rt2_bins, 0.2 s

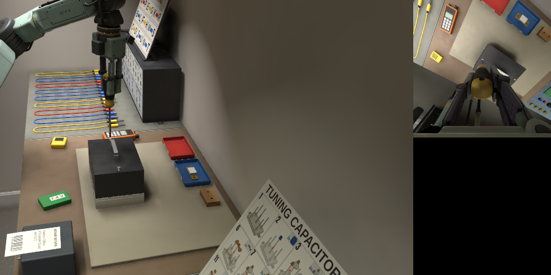R 609 123 298, -3 0 -100, 52 -85 -1, 31. Base. Camera 473 -1078 750, 31 84 -45, 95 -31 7

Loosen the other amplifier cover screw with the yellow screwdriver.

0 128 127 123 128 128 103 209 128 128 128
